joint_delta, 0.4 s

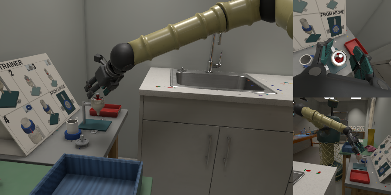R joints 123 52 44 107 -131 -48 -94, 884 -357 155, 75 -12 -66, -16 -99 -1, 60. Torso joints 580. Camera 215 172 404, 59 -74 -31, -77 -63 4

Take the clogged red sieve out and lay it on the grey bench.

R500499499501497498501440
